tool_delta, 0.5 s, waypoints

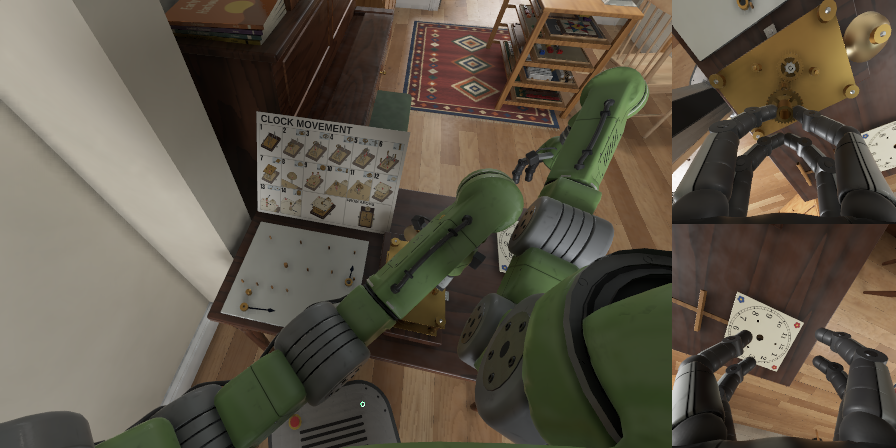R 484 547 473, 0 100 0, -21 0 98, 69, tips 18 -43 146, 18 43 147, -18 43 147, -18 -43 147. L 213 573 262, 0 100 0, 67 0 74, 13, tips 18 15 146, 18 -14 146, -18 -4 146, -18 6 146. Base. Camera 751, 0 82 57, 100 0 0

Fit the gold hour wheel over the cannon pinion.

R501500500500500500501i500500500m500500500r500500500 L515500512500500500487t500487494i500519492m500520489r500482490 B500500500
